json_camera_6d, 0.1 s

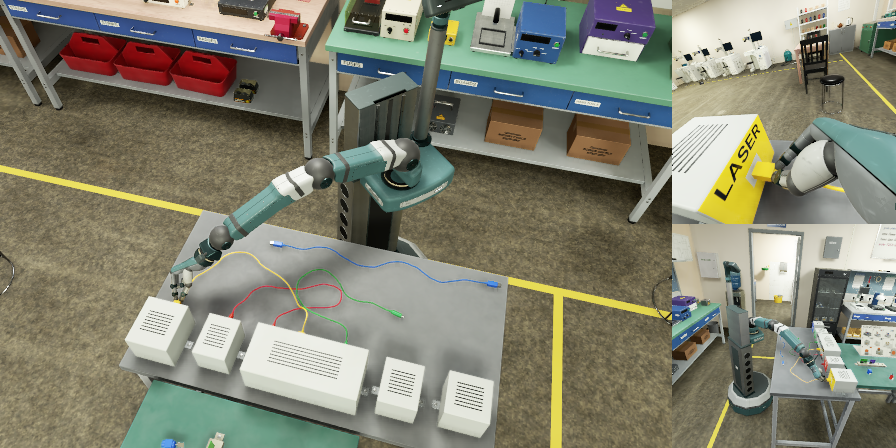R -490 228 1668, -15 99 3, -92 -16 36, 0, tips 13 39 124, 16 55 126, 6 45 63. Base. Camera 2369, 0 -61 -79
{"arm": {"position": [-0.490, 0.228, 1.668], "rotation": [-0.358, -0.023, -0.934, -0.921, -0.156, 0.357], "gripper": 0.000, "thumb": [0.013, 0.039, 0.124], "index": [0.016, 0.055, 0.126], "middle": [0.006, 0.045, 0.063]}, "base": [0.000, 0.000, 0.000]}

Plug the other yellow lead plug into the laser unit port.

{"arm": {"position": [-0.488, 0.236, 1.665], "rotation": [-0.353, -0.023, -0.935, -0.923, -0.152, 0.352], "gripper": 0.000, "thumb": [0.017, 0.056, 0.118], "index": [0.020, 0.033, 0.117], "middle": [0.006, 0.045, 0.064]}, "base": [0.000, 0.000, 0.000]}
